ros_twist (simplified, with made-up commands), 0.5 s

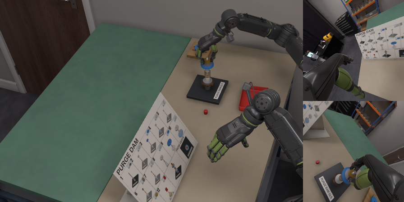R 394 -562 193, -1 1 -100, 99 -16 -1, 21, tips 16 29 124, 24 68 126, 6 63 124, -10 41 57, -22 41 52. L 525 75 364, 0 0 -100, -100 0 0, 96, tips 15 12 123, 21 -106 124, 4 -106 125, -13 -107 122, -28 -104 102. Base. Camera 838 887 1459, -8 -71 -70, -97 21 -10

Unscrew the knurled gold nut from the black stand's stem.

right_twist: {linear: {x: 0.001, y: 0.001, z: 0.000}, angular: {x: 0.00, y: -0.02, z: 2.07}}
right_gripper: {position: 0.006}
right_thumb: {thumb_x: 0.000, thumb_y: 0.000, thumb_z: 0.000}
right_index: {index_x: 0.000, index_y: 0.000, index_z: 0.000}
right_middle: {middle_x: 0.000, middle_y: 0.000, middle_z: 0.000}
right_ring: {ring_x: -0.002, ring_y: 0.004, ring_z: -0.001}
right_little: {little_x: -0.001, little_y: 0.003, little_z: -0.003}
left_twist: {linear: {x: 0.001, y: 0.000, z: 0.000}, angular: {x: 0.00, y: 0.00, z: 0.00}}
left_gripper: {position: 0.096}
left_thumb: {thumb_x: 0.000, thumb_y: 0.000, thumb_z: 0.000}
left_index: {index_x: 0.000, index_y: 0.000, index_z: 0.000}
left_middle: {middle_x: 0.000, middle_y: 0.000, middle_z: 0.000}
left_ring: {ring_x: 0.000, ring_y: 0.000, ring_z: 0.000}
left_little: {little_x: 0.000, little_y: 0.000, little_z: 0.000}
cmd_vel: {linear: {x: 0.000, y: 0.000}, angular: {z: 0.000}}
